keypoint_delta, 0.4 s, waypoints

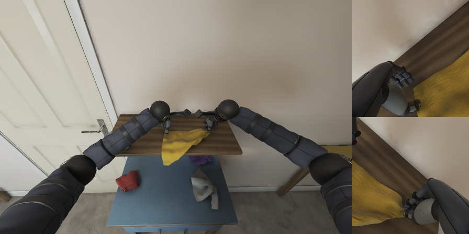R 163 475 508, 0 100 1, -10 -1 99, 0, tips 15 37 125, 21 49 125, 4 48 126, -12 47 122, -28 49 109. L -44 479 512, -1 100 2, 1 2 -100, 39, tips 15 -20 124, 21 -74 126, 4 -74 126, -12 -75 121, -28 -77 109. Base. Head 0 38. Camera 1638, 0 62 79, 100 0 0

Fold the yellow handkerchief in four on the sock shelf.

R500500500t502516495i499492497m500495498r500500500l500500500 L501519500499500504499500495t500500500i500500500m500500500r500500500l500500500 B500500500 E500500
